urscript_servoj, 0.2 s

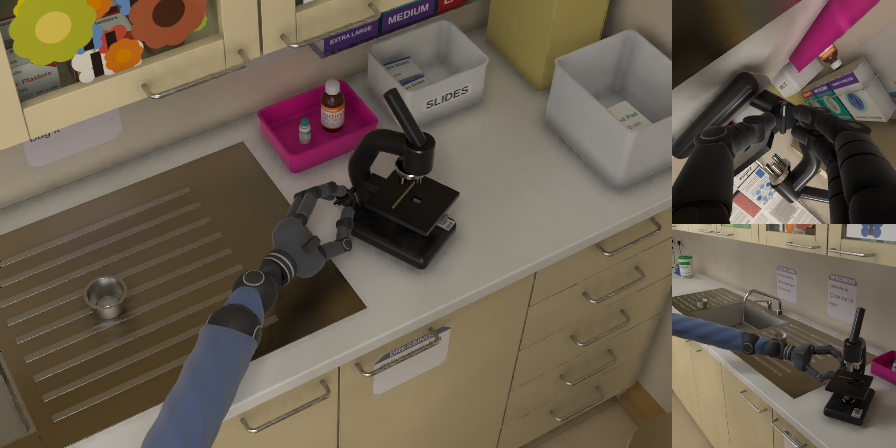R joints 92 -15 103 109 -7 14 -131, 546 -885 88, -31 -95 -9, 65 -28 70, 21, tips 0 -22 176, 15 21 178, -15 21 178. Torso joints 491. Camera 205 456 1602, 17 -64 -75, -97 -26 1
servoj([1.6097, -0.2632, 1.7980, 1.9100, -0.1198, 0.2390, -2.2924])
rq_move(220)
set_thumb([0.000, -0.022, 0.176])
set_index([0.015, 0.021, 0.178])
set_middle([-0.015, 0.021, 0.178])
set_torso([0.491])

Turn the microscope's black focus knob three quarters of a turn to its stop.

servoj([1.6058, -0.2628, 1.7998, 1.9082, -0.1199, 0.2404, -2.2882])
rq_move(234)
set_thumb([0.000, -0.018, 0.176])
set_index([0.015, 0.016, 0.178])
set_middle([-0.015, 0.015, 0.178])
